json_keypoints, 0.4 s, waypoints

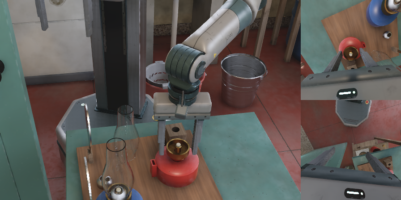R 462 36 1036, 0 0 -100, 0 100 0, 128. L 711 425 881, 0 0 -100, 27 -96 0, 72. Camera 1416 516 1604, -76 -18 -63, -24 97 2
{"right": {"points": [462.2, 35.8, 1156.0, 461.7, -38.5, 1036.2, 461.8, 109.5, 1035.8]}, "left": {"points": [710.8, 425.7, 1000.6, 723.1, 381.0, 880.7, 698.0, 469.5, 880.5]}}

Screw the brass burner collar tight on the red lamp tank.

{"right": {"points": [461.7, 35.4, 1155.6, 461.4, -38.7, 1035.7, 461.5, 109.3, 1035.5]}, "left": {"points": [710.9, 424.9, 1002.7, 755.3, 414.8, 882.5, 665.7, 435.5, 882.8]}}
